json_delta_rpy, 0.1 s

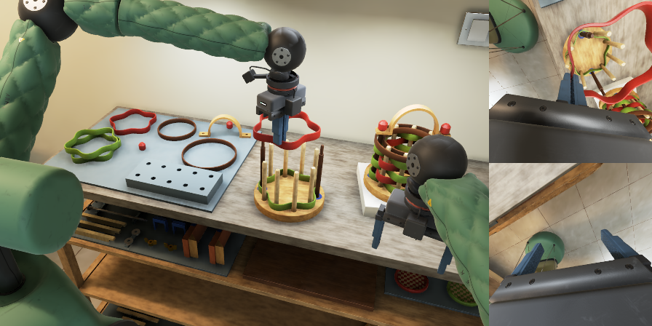R 524 -486 138, 0 0 -100, 0 -100 0, 110. L 636 -149 229, 0 1 -100, 97 -26 0, 3. Camera -93 -517 718, 70 44 -57, 53 -85 -1

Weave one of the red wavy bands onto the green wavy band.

{"left": {"position": {"x": -1.0, "y": -9.1, "z": -2.8}, "rotation": {"roll": -0.2, "pitch": 0.5, "yaw": 0.7}, "grip": 0.00}}
